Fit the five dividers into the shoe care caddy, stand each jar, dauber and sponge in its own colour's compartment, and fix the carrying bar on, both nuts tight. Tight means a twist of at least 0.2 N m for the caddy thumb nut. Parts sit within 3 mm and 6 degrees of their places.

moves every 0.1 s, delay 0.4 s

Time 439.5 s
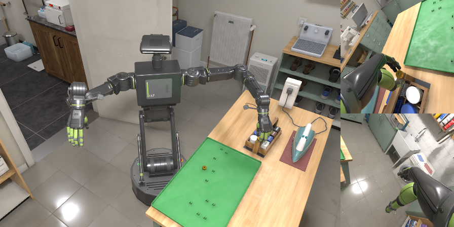C540 R398722479500600500497500400096t515488623i521606624m504606625r487607622l472604602e368725550 L631778535498600501472499596030t515476625i524431625m506431625r490460564l479460558e612724633

L499500500501450501500
L499500500501446501500
L499499500501445501500
Re499500500 L499499501502445501500e495504448
L499500501502445501500
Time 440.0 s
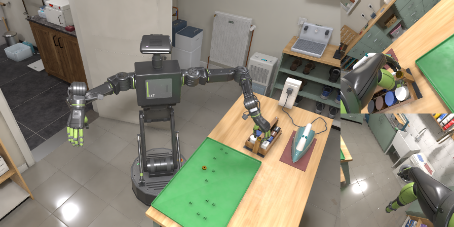C540 R397722479500600500497500400096t515488623i521606624m504606625r487607622l472604602e368725550 L631778535498600499415499553031t515476625i524431625m506430626r490460566l478461560e613725628

L499499500502452501500
L498500502502473501500
hold
hold
hold
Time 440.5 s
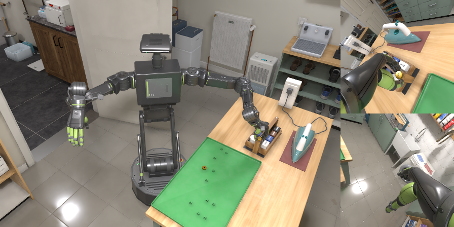C540 R398722479500600500497500400096t515488623i521606624m504606625r487607622l472604602e368725550 L631778534499600498411498454031t515476625i524431625m506430626r490460566l478461560e612730603

hold
L499500500500499500500t500496500i499503500m500503500
Lt500493500i499505500m500506500
L499499501500502500500i500505500
L500498501500509500500t499494500i500505500m500506500
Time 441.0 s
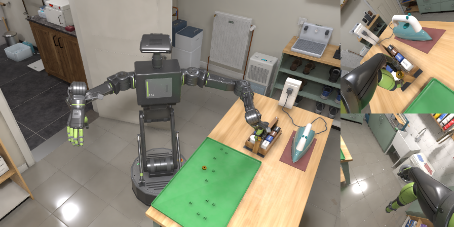C540 R397722480500600500497500400096t515488623i521606624m504606625r487607622l472604602e368725550 L631777535499600499419499442031t515476625i524431625m506430626r490460566l478461560e610731597

L500498501500527500500t500497499i500502499m500501499
L500499502499545499500t500493498i499503499m500502499r500500499l501499498
L500499502499553499500t500492497i499504499m500502498r500500497
L500498502499554499500t500491498m500504499l501500497
L500498502499555499500t499492498r500500497l500500497
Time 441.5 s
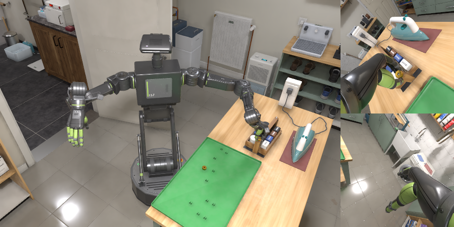C540 R397722479500600500497500400096t515488623i521606624m504606625r487607622l472604602e368725550 L631778534498600500409499458020t515471625i524435626m506436626r490460566l478461560e611730601

L500497502499554499500i500504499r500500497e499491544
L501497502498549500500r500500497l500500498
L501497502498544500500r500500497l500499498
Re499499500 L500497501499541500500e498499515
L500497501499539500500
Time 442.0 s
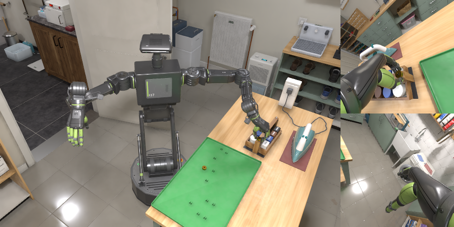C540 R397722479500600500497500400096t515488623i521606624m504606625r487607622l472604602e368725550 L631778535499600501412499547019t516469625i524435626m506436625r490460562l479461556e613726622

L500497501498538500500i499505498r499499499l500499498
L501497501498538500500
L501498501499538500500
L500497501499539500500r500498499
L500497501499543500500e503505468
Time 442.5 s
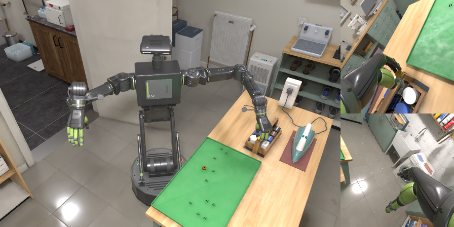C540 R398722479500600500497500400096t515488623i521606624m504606625r487607622l472604602e368726550 L631778535499600500481499598019t516469624i524435626m506436626r490460559l478459553e612725633

L500498500499548500500
L500498500499552500500e498506444
L499499500499554499500
L498498500499544499500
L498498501500527500500t498495498
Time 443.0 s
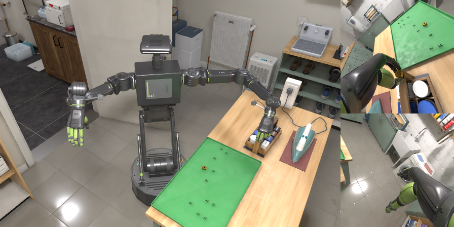C540 R398722479500600500497500400096t515488623i521606624m504606625r487607622l472604602e368725550 L631778535499600500549500587018t516468624i524435625m506435626r490458557l478459552e613727624

L498499502501513500500t499497499i500502500m500502499
Lt500499500i500499500m500499500
L499498502500496500500t500502500i500497500m500497500
L499498502500488500500t500503500i500495500m500495500
L499498501501476500500t499506500i500494500m500494500r500500502l500500502
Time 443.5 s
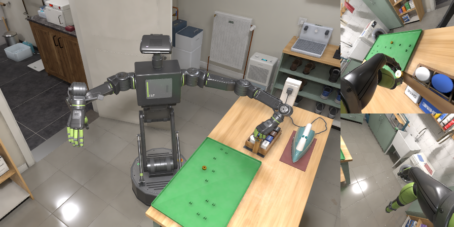C540 R398722479500600500497500400096t515488623i521606624m504606625r487607622l472604602e368725550 L632778534498600499596502529019t516469624i524435625m506436626r490458557l478459552e610729595

L499498501501464500500i500498500m500496500r500501505l500500503
L499498502500458501500m500499500r500501504l500500503
L499498502500456501500t499501500r500499503l501502505
L499497501500456501500r500500502l501502503
L499498500500456500500r500500502l501501503
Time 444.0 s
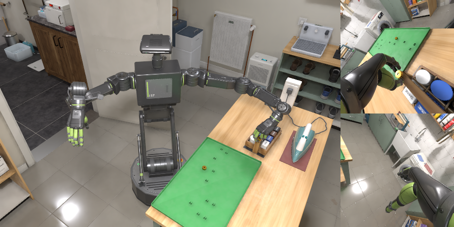C540 R398722479500600500497500400096t515488623i521606624m504606625r487607622l472604602e368725550 L632778535499600500585501553030t516474625i524429625m506430626r490458558l478459553e612729603

L498498500499468500500l500500502
L498497500499486500500r500500502
Lr500501501
L500499501499500500500r500501501
Lr500501501
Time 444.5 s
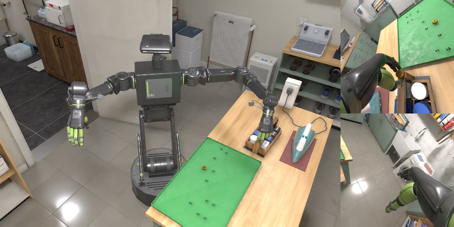C540 R398722479500600500497500400096t515488623i521606624m504606625r487607622l472604602e368725550 L631778535499600500517500599031t515476625i524430625m506430626r490458564l479461559e613725629

L499499501500500500500
hold
L499500500t500498500m500502500
Lt500494500i500510501m500506500
L500499501500499500500
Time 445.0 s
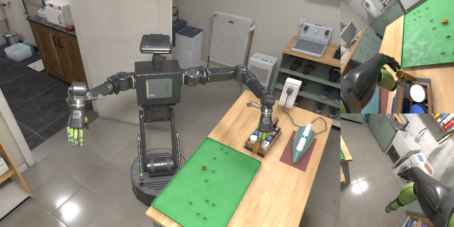C540 R398722479500600500497500400096t515488623i521606624m504606625r487607622l472604602e368725550 L631778535498600499514501599031t515476625i524430625m506430626r490459566l479460559e613724630

L500499501t500495500i499506500m500506500
Lt500498499i499504498m500501499
L499499501500503500500t501484495i498510496m500507497r500500499l500500499
L499499501500506500500t502474490i498515494m500511494r500500497l501500497
L500498501500516500500t502478493i498513496m500509496
